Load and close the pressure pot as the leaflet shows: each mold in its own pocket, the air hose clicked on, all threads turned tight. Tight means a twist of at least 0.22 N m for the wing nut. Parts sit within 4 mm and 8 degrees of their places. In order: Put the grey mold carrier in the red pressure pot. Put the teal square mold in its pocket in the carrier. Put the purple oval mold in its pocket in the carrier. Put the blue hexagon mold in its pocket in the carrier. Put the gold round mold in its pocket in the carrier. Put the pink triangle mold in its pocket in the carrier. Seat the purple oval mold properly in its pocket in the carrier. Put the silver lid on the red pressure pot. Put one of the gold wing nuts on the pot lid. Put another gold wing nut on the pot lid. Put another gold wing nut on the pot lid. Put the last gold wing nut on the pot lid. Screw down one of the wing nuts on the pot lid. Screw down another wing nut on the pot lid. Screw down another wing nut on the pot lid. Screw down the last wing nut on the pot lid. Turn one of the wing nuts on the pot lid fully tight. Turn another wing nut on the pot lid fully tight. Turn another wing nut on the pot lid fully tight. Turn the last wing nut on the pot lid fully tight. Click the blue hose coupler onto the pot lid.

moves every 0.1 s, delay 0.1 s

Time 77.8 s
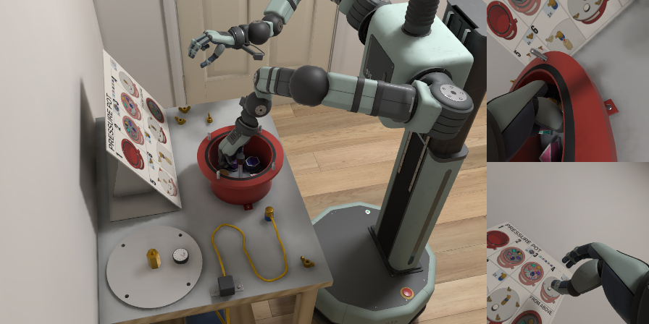C546 R471712554431557455444419483035t513515605i520563605m505563606r492534555e552681635 L496766509510599507586488550022t512480605i520445606m505445605r492466550e541674475

L500477499
L499474499
L499477499r500499499
L499482499
L500490499
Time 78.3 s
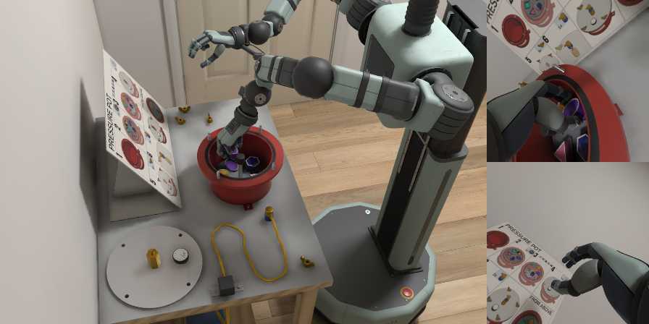C546 R471712554431557455444419483035t513515605i520563605m505563606r492534555e552681635 L495756508510599507586488550022t512480604i520445606m505445605r492466548e542667474

hold
Lr499499499
L501499499
hold
L501500499500502503500
L502501499499505506500
L502503500499506508500
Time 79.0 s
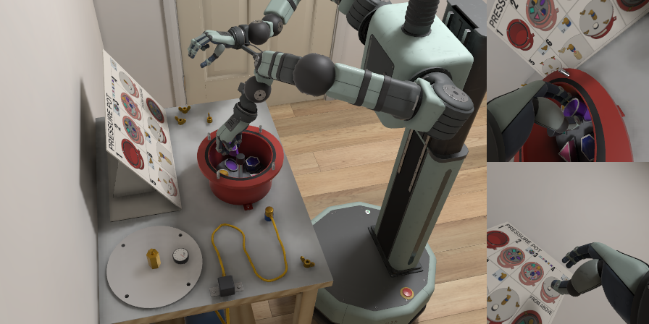C546 R471712554431557455444419483035t513515605i520563605m505563606r492534555e552681635 L494754508509599507586489549022t512480604i520445606m505445605r491464547e543665473

L502503500499507509500
L502502500499506508500
L502501499499505506500
hold
L501500499
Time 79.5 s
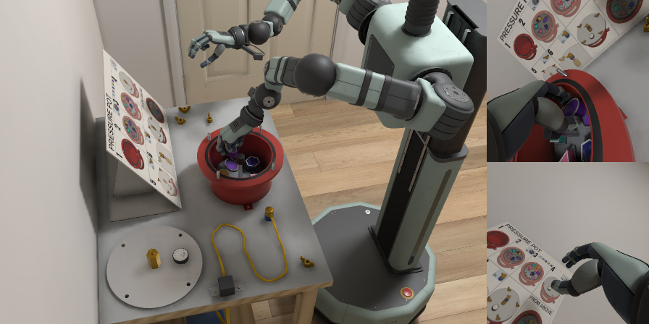C546 R471712554431557455444419483035t513515605i520563605m505563606r492534555e552681635 L494755509496600504592502540022t512480604i520445606m505445605r491464547e543665473

hold
hold
L501509499499499500500
L501518499499498500500
L501522500499498500500
L501520500
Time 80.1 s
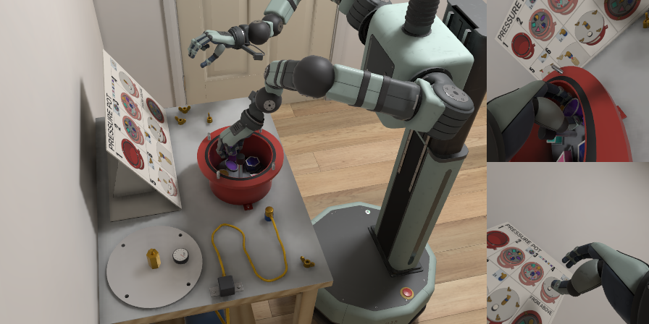C546 R471712554431557455444419483035t513515605i520563605m505563606r492534555e552681635 L494759508495600503591503541022t512480604i520445606m505445605r491464547e542668474

L501515499
L501510499
L501508499t503488497
L501507499
hold
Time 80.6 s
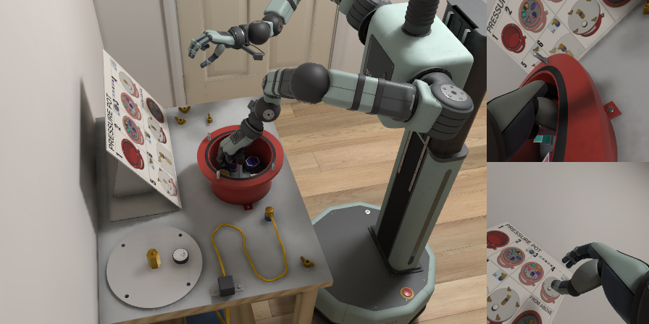C546 R471712554431557455444419483035t513515605i520563605m505563606r492534555e552681635 L494767508495600503591503541022t512480604i520445606m505445605r491464547e541673476

hold
hold
Lt501494499i500504500m500502500
Lt499500500i500501500m500501500
Lt500501500i500499500m500499500
hold
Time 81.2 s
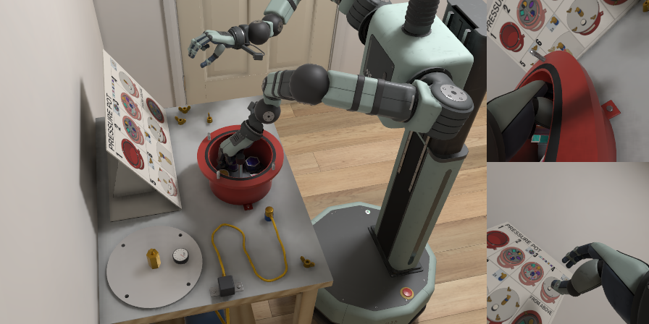C546 R471712554431557455444419483035t513515605i520563605m505563606r492534555e552681635 L494768508495600503591503541024t513481605i520444606m505445605r491464547e541674476

Lt501500500i500499500m500498500
Lt500501500i500498500
Lt500505500i500495500m500495500
Li500494500m500494500r500501504
Lt500502500i500495499
Lt500499500m500497500r500500505
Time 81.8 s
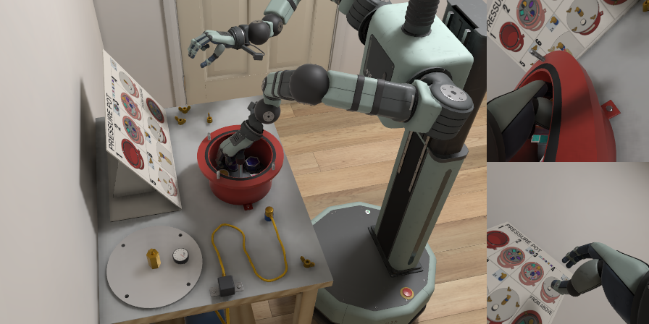C546 R471712554431557455444419483035t513515605i520563605m505563606r492534555e552681635 L494768508495600503591503541035t513486605i520438606m506439605r491465549e541674476

L501497499r501501505
L501488499
L501477500r500501503
L502463500e504478493
L502454500r500500501e506473491
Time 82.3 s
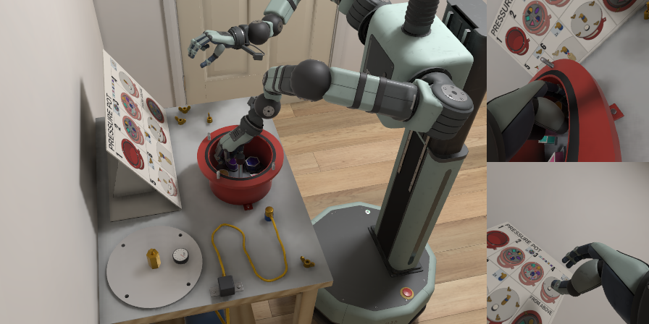C546 R471712554431557455444419483035t513515605i520563605m505563606r492534555e552681635 L494762508495600503591503541035t513485605i520436605m506437605r492466555e542671476

L501452499
L501457499
L501467499
L501477500
L501488499
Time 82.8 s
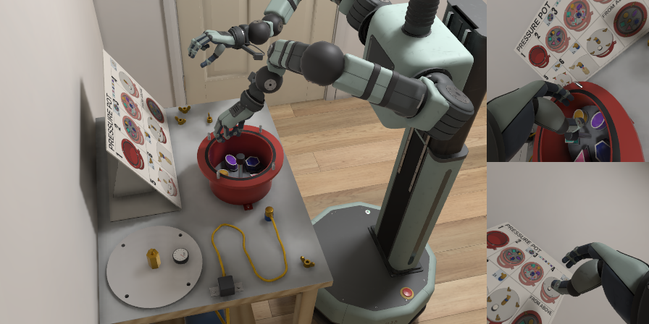C546 R471712554431557455444419483035t513515605i520563605m505563606r492534555e552682635 L494741509495600503591503541035t513485605i520436605m506437605r492466556e546657472

hold
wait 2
Lt500501500i500499501
Lt499506501i499493502m500496501r500501504
Lt499515501i499486502m499487502r499499521
Lt500522499i498480499m498479501r498477542
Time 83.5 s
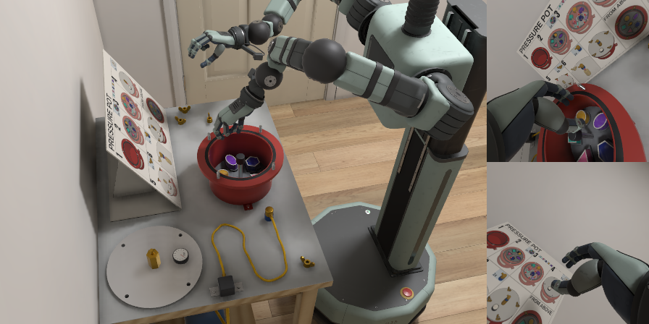C546 R471712554431557455444419483035t513515605i520563605m505563606r492534555e552682635 L494739508495600503591503541042t513488605i520432607m506435606r492467558e546655471

Lt500520498i498482497m498478499r498454542
Lr499446524
Lr500467505
Lr500483498
hold
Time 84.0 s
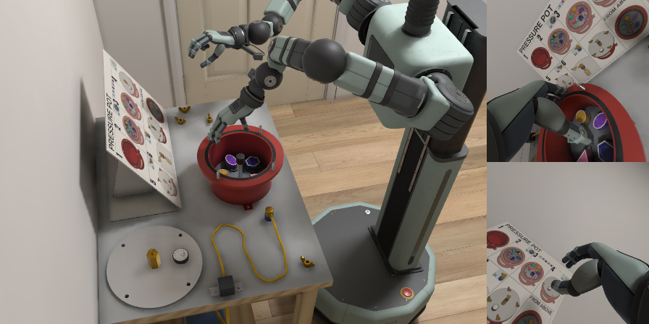C546 R471712554431557455444419483035t513515605i520563605m505563606r492534555e552682635 L494739508495600503591503541081t512510603i518411604m503411605r490415603e546655471

L499498493501499500500t500493501i500503501m500504500r500501499
L494496483504498502500t500489501i500507501m500507500r500508500
L488493469507498504500t500487501i500510501m500510500r500511500
L483491455510497505500t500488500i500510500m500511500r500511500
L480491446512496506500t500493500i500510500m500511500r500511500
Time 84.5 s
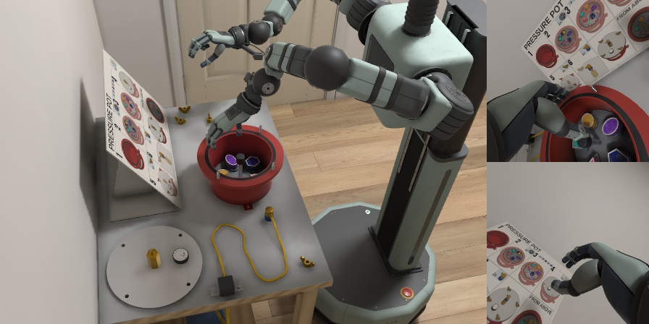C546 R471712554431557455444419483035t513515605i520563605m505563606r492534555e552682635 L490737500492599509590503544067t512499604i518420606m504419605r490421602e547654464

L479492442513495507500t500495500i500510500m500511500r500504500e513507435
L478494442514495508500t500496500i500505500m500505500r500505500
L478497442515495508500t500498500i500499500m500501500
L478499442515495509500t500493500i500501500m499500500
L479499441515494510500t500499500m500502500
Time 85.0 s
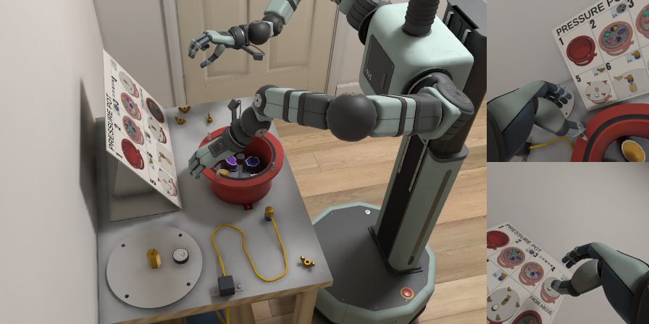C546 R471712554431557455444419483035t513515605i520563605m505563606r492534555e552681635 L478734471477592532585503552050t512491604i518428606m504429605r490430602e555658432

L479502441515494510500t500498500i500502500m500501500
L478505442516494510500t500502500i500502500m500501500
L479511443515495509500t500501500i500501500m500501500
L479517445514495509500
L480525448513495510500
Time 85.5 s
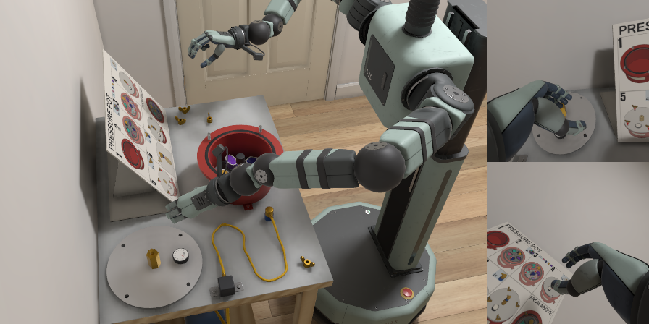C546 R471712554431557455444419483035t513515605i520563605m505563606r492534555e552681635 L466737441458575551579502561046t512490604i517431605m503431605r490431602e567670412

L482533452512495510500
L483536460511496508500
L482536472509497507500
L483531485506497505500
L487523499
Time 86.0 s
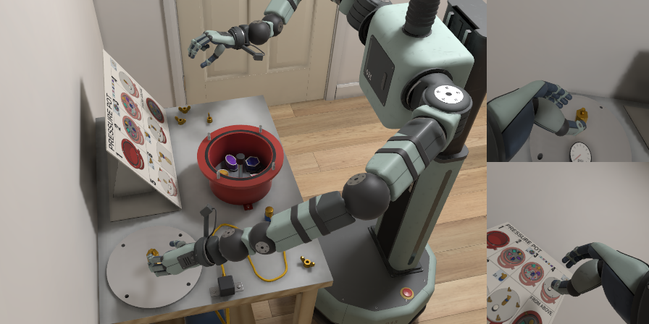C546 R471712554431557455444419483035t513515605i520563605m505563606r492534555e552681635 L456754420445558560574501567046t512490604i517431605m503431605r490431602e564691413

L492513505
hold
L501500501
hold
hold
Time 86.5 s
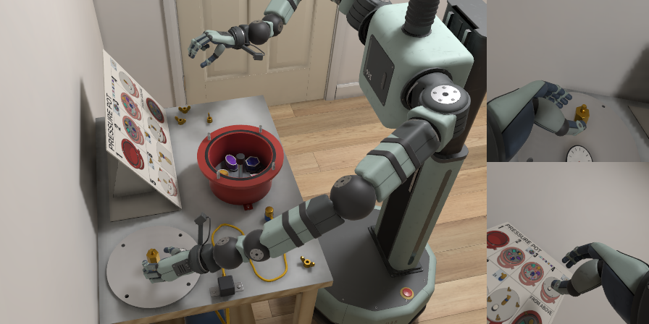C546 R471712554431557455444419483035t513515605i520563605m505563606r492534555e552681635 L453759421444557560573501568046t512490604i517431605m503431605r490431602e560700418

hold
hold
L501498501
hold
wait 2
L497505506t500497500i500503500m500504500r500503500
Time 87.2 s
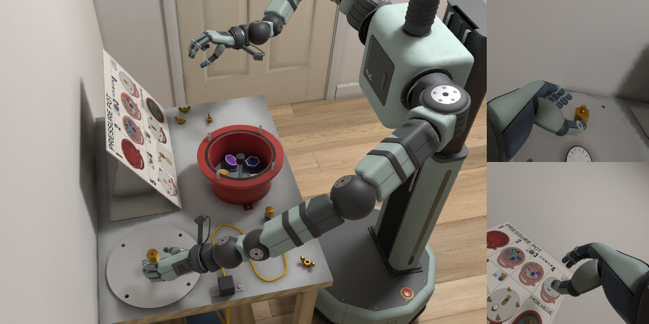C546 R471712554431557455444419483035t513515605i520563605m505563606r492534555e552681635 L452759421444557560573501568046t512490604i517431605m503431605r490431602e560700418

L493511511t500495500i500505500m500505500r500505500
L492514512i500505500m500505500r500505500
L494512509500500501500t500496500i500505500m500505500r500505500
L497507505t500496500i500505500m500505500r500505500
Lt500496500i500506500m500505500r500505500
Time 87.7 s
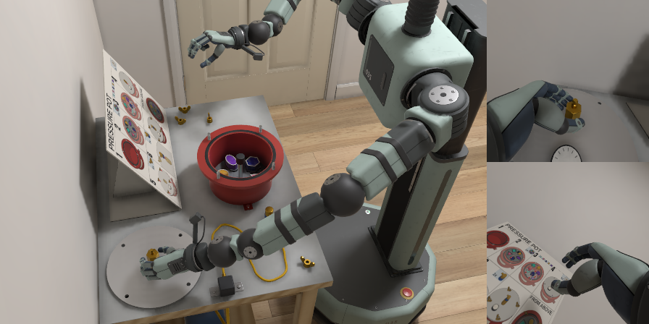C546 R470712554431557455444419483035t513515605i520563605m505563606r492534555e552681635 L449765426444556560574501568034t513485604i517437606m503438605r490437602e557705425

Lt500496500i500506500m500505500r500505500
Lt500496500i500506500m500505500r500505500
L502499500t500496500i500506500m500505500r500505500
Lt500496500i500502500m500505500r500505500
Lt500493498i500505498m500502499r500506500
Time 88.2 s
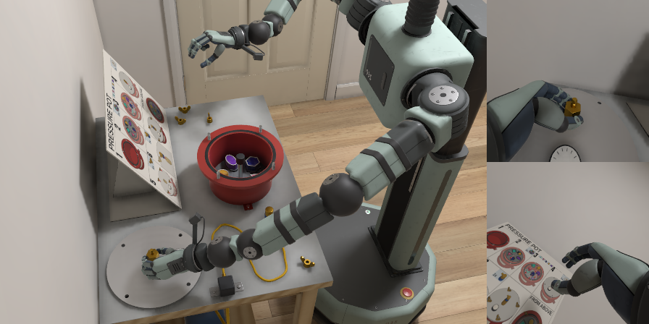C546 R471712554431557455444419483035t513515605i520563605m505563606r492534555e552681635 L448765426443556560573501568023t513480605i517445606m503444606r490445602e556707426

Lt501481494i500511496m500505497
Lt503471489i499517494m500508496r500505498
Lt503470488i499517493m500509496r500506498
Lt503470488i499518493m501510496
Lr500504499
hold
Lr501505498
hold
hold
L503499501
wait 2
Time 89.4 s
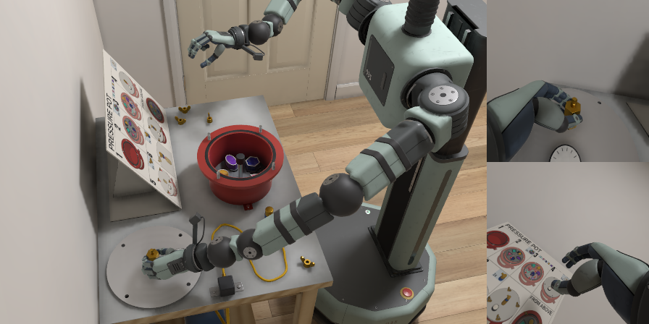C546 R471712554431557455444419483035t513515605i520563605m505563606r492534555e552681635 L448765426443556560573501568020t513478604i517446605m504445605r489448602e556707426

hold
L502486500
L502472500
L501456501e507468481
L503446501e509465480
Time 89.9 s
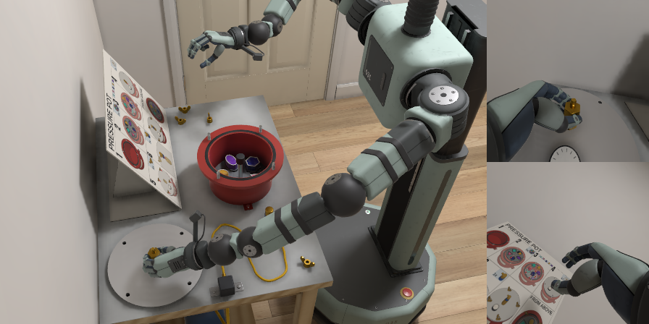C546 R470712554431557455444419483035t513515605i520563605m505563606r492534555e552682635 L449762426444557560574500568020t511478604i516446605m504445605r489448602e557702423

L506444503
L505446503
L504449504
L504449504501500500500
L507450507
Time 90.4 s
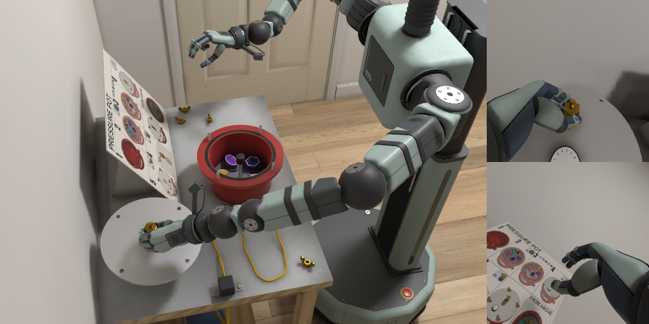C546 R471712554431557455444419483035t513515605i520563605m505563606r492534555e552682635 L450737427443556560573501568020t511478604i516446605m504445605r490448602e563684414

L511451511
L516456518500501500500
L520462524
L524472530t506470488r500504499e513486493
L527481534
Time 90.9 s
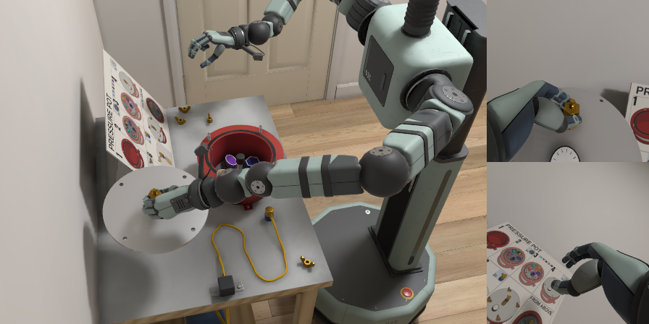C546 R471712554431557455444419483035t513515605i520563605m505563606r492534555e552682635 L456715435444556561574500567020t511478604i516446605m504445605r490448602e570670410

L529490537
L530494537
L530496537
L530497537
L530497538
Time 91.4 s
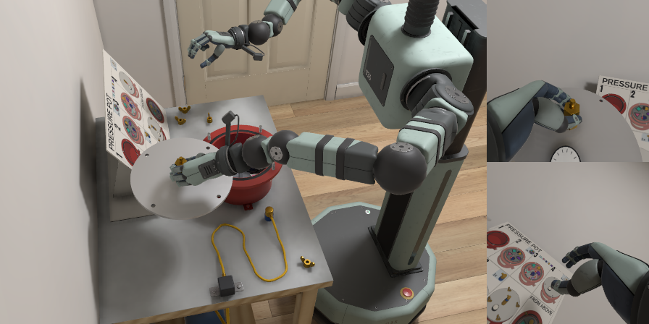C546 R470712554431557455444419483035t513515605i520563605m505563606r492534555e552682635 L470711453444556561574500568020t511478604i516446605m504445605r489448602e575666408

L529497538
L529497537
L530497537
L530497537e485490517
L530497537
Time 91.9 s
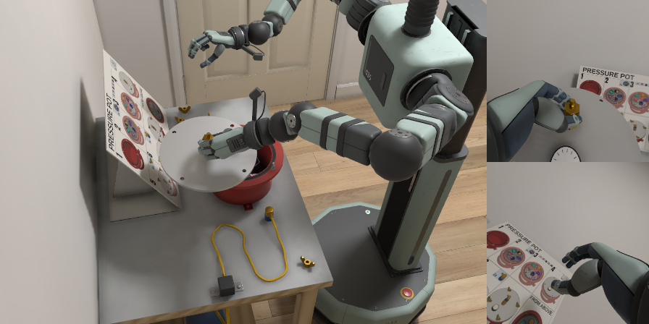C546 R470712554431557455444419483035t513515605i520563605m505563606r492534555e552682635 L484711473444556561574500567020t511478604i516446605m504445605r489448602e572660412

L529497536500500500500t507470488m499509497r501504498
L529500535
L525511531
L521521525
L514527515t505469487i501518494r500502500
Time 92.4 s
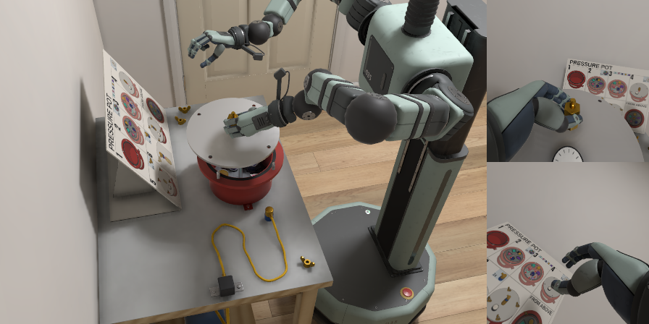C546 R471712554431557455444419483035t513515605i520563605m505563606r492534555e552682635 L498713492444556561574501567020t513478604i516446605m502446605r490449601e561653427

L508525507
L505520501
L504513499e493514501
L503509499i498515494r501504499
L503508500
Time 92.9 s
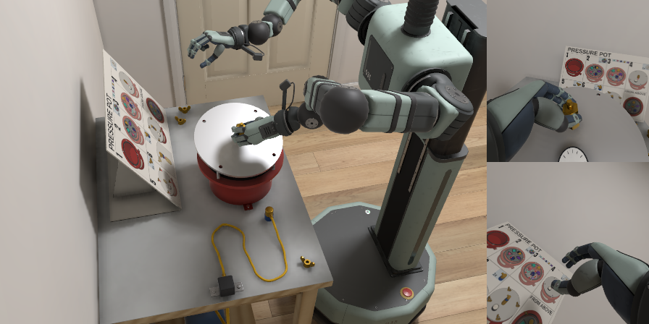C546 R470712554431557455444419483035t513515605i520563605m505563606r492534555e552682635 L501725497444557561574500567018t513477604i519448605m502445605r489449602e552658436

L503504500
Lt504471488m502510496
hold
hold
hold
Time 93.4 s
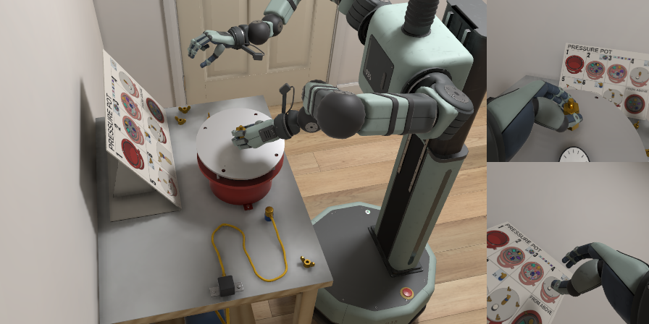C546 R470712554431557455444419483035t513515605i520563605m505563606r492534555e552682635 L501728497445557561574500567018t514477604i519448605m502446605r489450601e551660436

L502497500497503500500
L501497500494505500500
L501497500491508500500
L501497501489509499500
L501496501491508499500t501471488
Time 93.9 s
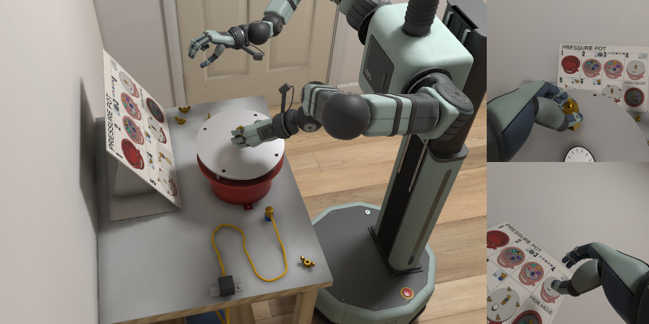C546 R470712554431557455444419483035t513515605i520563605m505563606r492534555e552682635 L501729497450564559579506560017t515477604i519448605m503446605r490451601e553659434

L502496501493506500500
hold
L502497499499501500500
hold
hold
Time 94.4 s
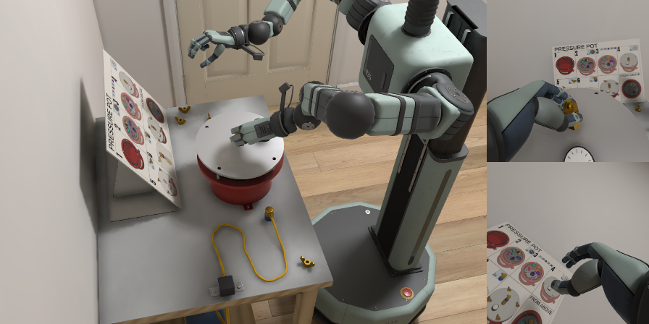C546 R470712554431557455444419483035t513515605i520563605m505563606r492534555e552682635 L501729498455570556584510554017t514477604i518448605m503446605r490450602e555657433

hold
L502496499500500500500
L502497500497501498500t501472487
L502498500495503497500
L501499500494504496500
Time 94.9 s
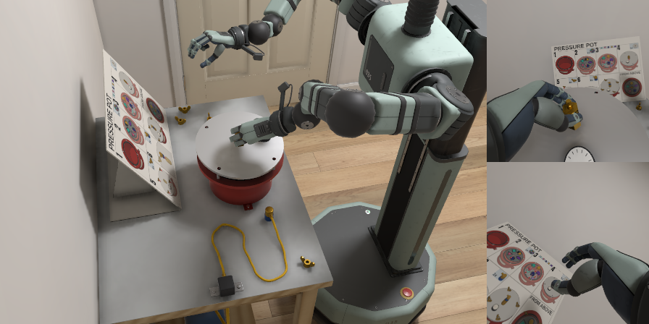C546 R470712554431557455444419483035t513515605i520563605m505563606r492534555e552682635 L501729498457572554584510553017t514477604i518448605m503445605r490450602e555657433

L501499499494503496500
L502501499496502497500
L502502499t501472488m501511495r501504499
L502503499
L502503499
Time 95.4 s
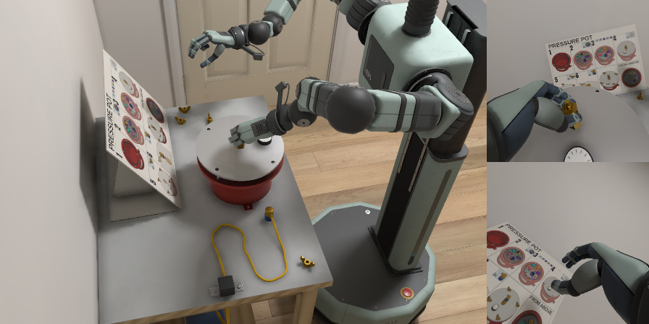C546 R471712554431557455444419483035t513515605i520563605m505563606r492534555e552682635 L501731498463578551587509548017t513477604i518449605m502445605r490450602e555655434

L502504499
L502503499500500500500
L502502499
L502503500
L502503500
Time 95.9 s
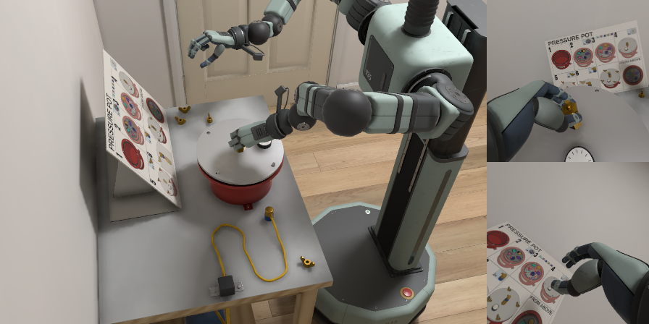C546 R470712554431557455444419483035t513515605i520563605m505563606r492534555e552682635 L501734498463578551587509549017t513477604i518449605m502445605r490450602e554657435

L502503499
L502503499
L502503499
L502502499
hold
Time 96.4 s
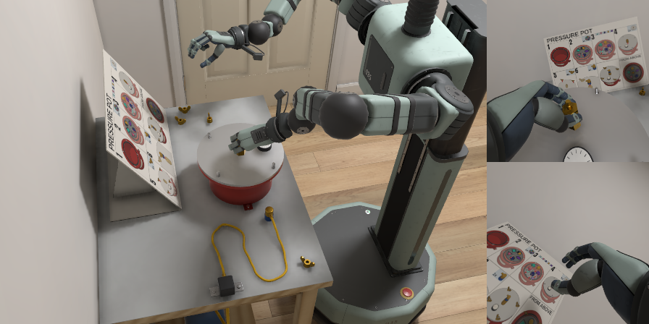C546 R470712554431557455444419483035t513515605i520563605m505563606r492534555e552682635 L501737498463578551587509549017t513477604i518449605m502445605r490450602e552660435

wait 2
L502499499t500477491i498511496m501509496r500503499
L502500500t500491498i499504499m501503499r500501500
Lt500501500i501500500m500499500r500499500
Li501500500
Li500499500m500499500r500498500
Lt500501500
